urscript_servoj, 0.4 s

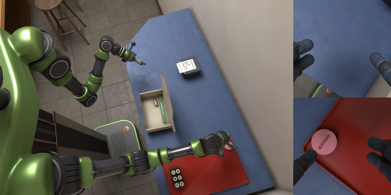R joints 3 28 75 13 -57 123, 759 -280 78, 32 -35 -88, -75 -66 0, 67, tips 0 -43 146, 12 42 147, -12 41 147. L joints 36 -8 140 51 -100 99, 439 347 189, 48 14 -87, 49 -86 13, 76, tips 0 47 145, 12 -46 147, -12 -46 147. Torso joints 664. Base. Camera 411 -268 1137, 1 35 -93, 96 -26 -9
servoj([0.0506, 0.4941, 1.3073, 0.2326, -0.9940, 2.1384]) # right
rq_move(119) # right
set_thumb([0.000, -0.043, 0.146]) # right
set_index([0.012, 0.042, 0.147]) # right
set_middle([-0.012, 0.041, 0.147]) # right
servoj([0.6288, -0.1311, 2.4474, 0.8888, -1.7518, 1.7331]) # left
rq_move(102) # left
set_thumb([0.000, 0.047, 0.145]) # left
set_index([0.012, -0.046, 0.147]) # left
set_middle([-0.012, -0.046, 0.147]) # left
set_torso([0.664])
set_base([0.000, 0.000, 0.0000])

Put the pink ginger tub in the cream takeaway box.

servoj([0.0926, 0.7617, 0.8839, 0.3348, -0.9322, 2.4001]) # right
rq_move(118) # right
set_middle([-0.012, 0.042, 0.147]) # right
servoj([0.6319, -0.1328, 2.4505, 0.8912, -1.7537, 1.7325]) # left
rq_move(101) # left
set_base([0.000, 0.000, -0.0002])
